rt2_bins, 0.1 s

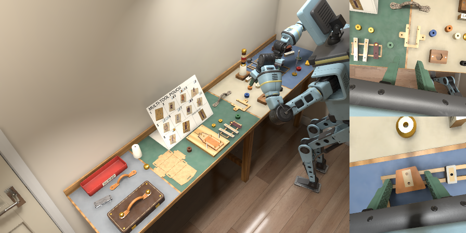R 480 -117 826, 4 35 -93, 99 -14 -1, 67. L 448 350 1073, 34 -11 -93, -33 -95 0, 33. Base. Camera -64 1762 2213, 46 -56 -68, -83 -55 -11

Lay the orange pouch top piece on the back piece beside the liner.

0 128 128 128 128 128 130 133 128 128 128 128 128 128 178 128 128 128
